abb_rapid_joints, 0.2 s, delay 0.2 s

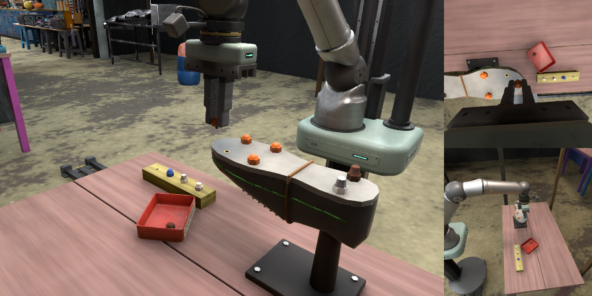R joints 20 36 36 76 -21 72 -164, 637 19 249, 5 1 -100, 0 -100 -1, 15. Torso joints 450. Base. Camera 1050 372 430, -71 -59 -40, -64 77 2
MoveAbsJ [20.3,35.6,35.6,75.9,-21.0,71.9,-164.4], vmax, fine, tool0;
g_MoveTo 14.9;
Set_torso [450.0];
Set_base [0.0,0.0,0.0];

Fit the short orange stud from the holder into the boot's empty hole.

MoveAbsJ [16.1,39.7,35.9,70.8,-22.6,76.1,-165.9], vmax, fine, tool0;
g_MoveTo 0.0;
Set_base [0.0,0.2,0.0];
